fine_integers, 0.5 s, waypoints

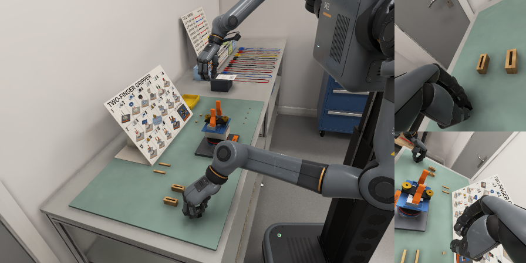R 477 -323 253, 0 0 -100, 70 71 0, 14, tips 17 31 123, 25 62 124, 6 62 124, -13 40 66. L 515 214 33, 3 0 -100, -89 -45 -2, 11, tips 17 -32 124, 25 -59 125, 6 -60 124, -13 -40 66. Base. Camera 425 713 660, 11 -83 -55, -99 -7 -9
47745,-32276,25282,-11932,-29061,17,1443,1702,3120,12338,2492,6249,12414,560,6177,12432,-1311,4018,6625,51538,21415,3318,-26651,16320,-303,1088,1656,-3207,12371,2460,-5932,12483,560,-5957,12439,-1311,-4024,6617,0,0,0

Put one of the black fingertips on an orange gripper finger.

47740,-32274,25286,-11931,-29061,19,1437,1695,3132,12337,2462,6258,12412,560,6184,12429,-1330,4016,6636,51565,21373,5420,-26651,16321,-304,0,1856,-5207,11671,2360,-4932,12082,560,-5232,12105,-1319,-4028,6004,0,0,3
